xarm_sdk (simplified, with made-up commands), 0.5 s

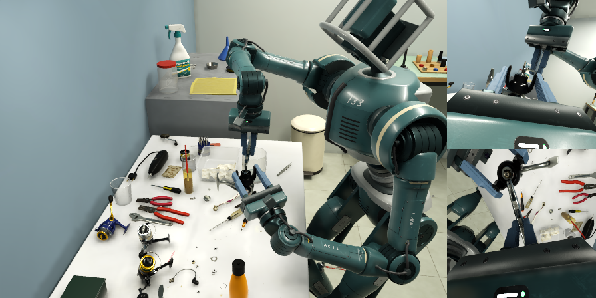R 395 -11 1030, 1 -6 -100, 92 -38 3, 12. L 425 71 1008, 22 -88 43, -97 -20 9, 56. Base. Camera 691 967 1609, -19 -85 -49, -97 23 -2
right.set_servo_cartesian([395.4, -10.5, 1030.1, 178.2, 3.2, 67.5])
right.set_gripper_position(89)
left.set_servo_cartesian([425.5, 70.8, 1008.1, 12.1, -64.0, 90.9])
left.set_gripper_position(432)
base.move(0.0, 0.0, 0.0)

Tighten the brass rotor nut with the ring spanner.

right.set_servo_cartesian([482.3, 5.1, 1028.7, 177.5, 2.0, 130.1])
right.set_gripper_position(0)
left.set_servo_cartesian([425.3, 71.1, 1008.9, 11.9, -63.9, 91.1])
left.set_gripper_position(358)
